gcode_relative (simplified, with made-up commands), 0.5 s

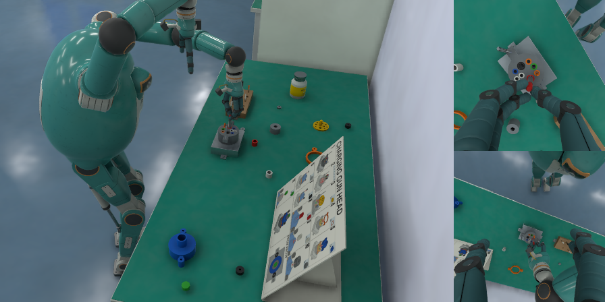R 322 -187 395, 0 0 -100, 0 100 0, 126, tips 0 -75 146, 12 74 147, -12 74 147. L 486 -167 135, -5 -9 -99, -45 89 -6, 0, tips 0 10 145, 12 -10 147, -12 -4 145. Base. Camera 182 -1469 1067, 17 75 -64, 98 -19 3

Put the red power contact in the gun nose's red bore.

T2 G91 G1 X0.0 Y0.1 Z-8.2 A0.0 B0.0 C0.0 S0.5
